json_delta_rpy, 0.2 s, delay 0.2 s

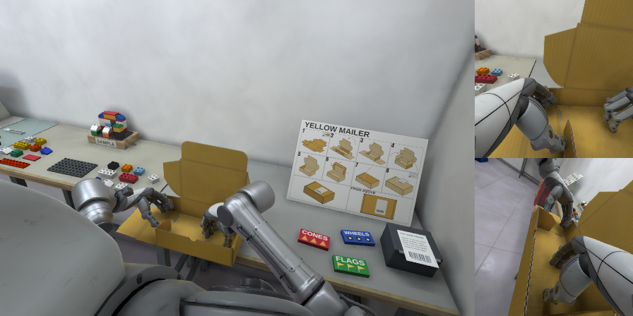R 557 -66 819, 1 0 -100, 42 91 0, 50, tips 13 17 134, 25 82 136, 7 83 135, -12 84 132. L 575 111 842, 14 -63 -76, -97 -22 0, 71, tips 11 -7 134, 25 -93 135, 7 -93 135, -11 -94 131. Base. Camera 4 -243 1437, 84 20 -50, 26 -96 6

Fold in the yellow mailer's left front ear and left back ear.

{"right": {"position": {"x": -0.1, "y": -0.6, "z": 0.0}, "thumb": {"thumb_x": 0.1, "thumb_y": 1.0, "thumb_z": 0.0}, "middle": {"middle_x": -0.9, "middle_y": -0.6, "middle_z": -0.9}}, "left": {"position": {"x": -0.2, "y": 27.0, "z": 0.6}, "rotation": {"roll": -0.3, "pitch": 0.1, "yaw": -2.8}, "grip": 0.65, "thumb": {"thumb_x": 0.2, "thumb_y": -1.1, "thumb_z": -0.1}}}
